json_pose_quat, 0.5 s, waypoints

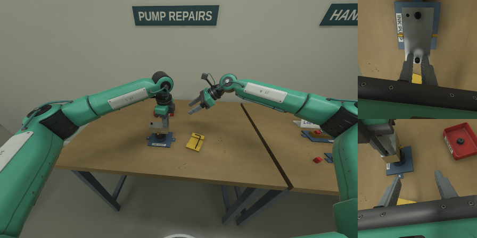R 653 -121 985, 14 74 -65, 98 -18 0, 64. L 597 11 940, 0 0 -100, 94 -35 0, 15. Camera 142 -9 1323, 78 -7 -62, -9 -100 0
{"right": {"position": [0.653, -0.121, 0.985], "rotation": [0.264, -0.699, -0.582, -0.321], "gripper": 0.064}, "left": {"position": [0.597, 0.011, 0.940], "rotation": [0.002, 0.822, 0.570, 0.001], "gripper": 0.015}}

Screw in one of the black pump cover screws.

{"right": {"rotation": [0.264, -0.699, -0.582, -0.320]}, "left": {"position": [0.597, 0.012, 0.940], "rotation": [0.001, 0.994, 0.111, 0.000], "gripper": 0.000}}
